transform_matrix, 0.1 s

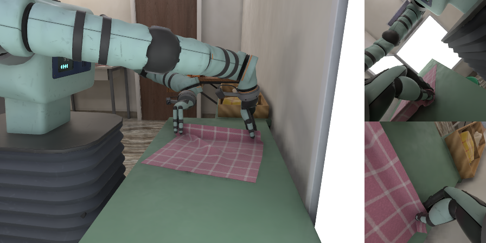R 573 120 21, 25 -38 -89, 8 92 -38, 0, tips 15 33 105, 18 46 105, 4 39 106. L 346 140 20, -2 -50 -87, 3 87 -50, 0, tips 10 -34 106, 18 -41 105, 1 -41 106. Base. Camera 489 -668 297, -15 95 -29, 99 15 -1
right matrix: -0.966 0.076 0.246 0.573 -0.025 0.923 -0.383 0.120 -0.257 -0.376 -0.890 0.021; gripper: 0.000; thumb: 0.015 0.033 0.105; index: 0.018 0.046 0.105; middle: 0.004 0.039 0.106
left matrix: -0.999 0.031 -0.019 0.346 0.036 0.866 -0.499 0.140 0.001 -0.499 -0.866 0.020; gripper: 0.000; thumb: 0.010 -0.034 0.106; index: 0.018 -0.041 0.105; middle: 0.001 -0.041 0.106
base: 0.000 0.000 0.000

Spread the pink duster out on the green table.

right matrix: -0.968 0.073 0.240 0.574 -0.022 0.928 -0.372 0.121 -0.250 -0.366 -0.896 0.020; thumb: 0.013 0.036 0.104; index: 0.017 0.044 0.104; middle: 0.004 0.038 0.105
left matrix: -0.999 0.031 -0.018 0.346 0.036 0.866 -0.499 0.140 0.000 -0.499 -0.866 0.020; thumb: 0.015 -0.058 0.096; index: 0.016 -0.027 0.099; middle: 0.004 -0.033 0.101
